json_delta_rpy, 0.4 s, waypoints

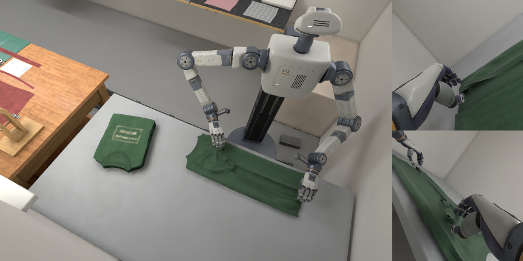R 379 -286 51, 54 26 -80, 72 35 60, 31, tips 15 24 124, 21 70 125, 4 69 125, -13 69 122, -28 72 109. L 590 177 46, 56 -12 -82, -80 18 -57, 30, tips 15 -24 124, 21 -69 125, 4 -69 126, -12 -70 122, -28 -72 109. Base. Camera 1115 -318 1299, -54 -9 -84, -22 98 4

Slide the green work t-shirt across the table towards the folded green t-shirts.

{"right": {"position": {"x": -16.5, "y": -3.6, "z": 50.4}, "rotation": {"roll": -3.5, "pitch": 7.8, "yaw": -0.4}, "grip": 0.31, "thumb": {"thumb_x": 0.0, "thumb_y": -0.7, "thumb_z": 0.3}, "index": {"index_x": 0.0, "index_y": -0.2, "index_z": 0.0}, "middle": {"middle_x": 0.1, "middle_y": 0.5, "middle_z": 0.2}, "ring": {"ring_x": 0.0, "ring_y": 0.1, "ring_z": 0.0}, "little": {"little_x": -0.2, "little_y": -0.3, "little_z": 0.1}}, "left": {"position": {"x": -22.4, "y": 10.8, "z": 55.5}, "rotation": {"roll": 1.9, "pitch": 6.7, "yaw": 0.2}, "grip": 0.32, "thumb": {"thumb_x": 0.1, "thumb_y": 0.5, "thumb_z": -0.1}, "index": {"index_x": 0.1, "index_y": -0.7, "index_z": -0.7}, "middle": {"middle_x": 0.0, "middle_y": 0.1, "middle_z": 0.0}, "ring": {"ring_x": -0.5, "ring_y": -0.2, "ring_z": 0.3}, "little": {"little_x": 0.0, "little_y": -0.2, "little_z": 0.0}}}
